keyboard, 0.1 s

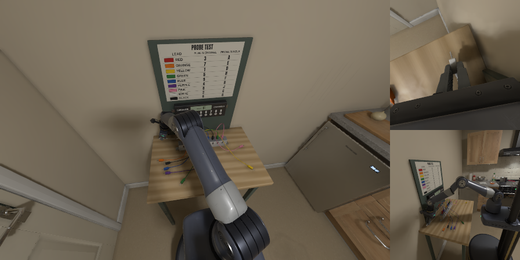R -238 708 627, -31 94 11, 1 -11 99, 12. Base. Head -8 45. Camera 1609, 0 71 71, 100 0 0

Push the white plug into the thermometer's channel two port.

> d1 r23 s7 e5 x12
